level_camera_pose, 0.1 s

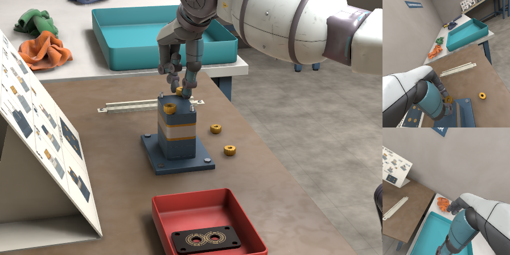R 57 140 1794, 0 100 0, -99 0 -13, 119, tips 21 -14 152, 30 130 154, 6 130 155. L -20 451 1233, 0 100 0, 59 0 -81, 7, tips 24 -38 153, 24 -76 154, 9 -55 79. Camera 585, 0 40 92, 100 -1 0
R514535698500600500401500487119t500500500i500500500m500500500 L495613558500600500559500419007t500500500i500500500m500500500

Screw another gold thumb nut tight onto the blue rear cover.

R514535699 L496613559500600499549499413000t498484496i503515495
